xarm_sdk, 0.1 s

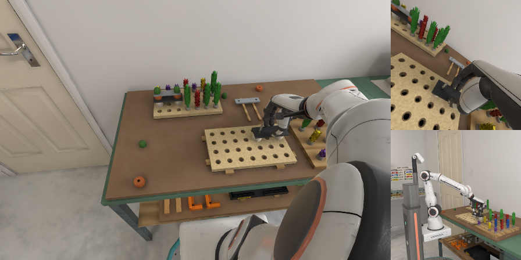R 448 -189 103, 5 1 -100, 100 -3 5, 28, tips 20 42 176, 33 90 177, 9 94 178, -15 61 80, -31 59 72. Base. Camera 17 148 629, 65 -7 -76, -10 -100 0
arm.set_servo_cartesian([448.3, -189.1, 102.8, 177.2, -0.5, 88.2])
arm.set_gripper_position(176)
arm.move_thumb(20.1, 42.2, 175.7)
arm.move_index(32.9, 89.8, 177.0)
arm.move_middle(8.9, 93.8, 178.1)
arm.move_ring(-14.7, 61.1, 79.9)
arm.move_little(-31.4, 59.0, 72.4)
base.move(0.0, 0.0, 0.0)

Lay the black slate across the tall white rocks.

arm.set_servo_cartesian([447.7, -188.6, 100.6, 177.2, -0.5, 88.2])
arm.set_gripper_position(83)
arm.move_thumb(22.5, 54.7, 172.2)
arm.move_index(32.5, 86.8, 175.9)
arm.move_middle(8.9, 87.4, 175.1)
arm.move_ring(-14.8, 60.3, 81.3)
arm.move_little(-30.6, 58.0, 73.8)
base.move(0.0, -0.1, 0.0)
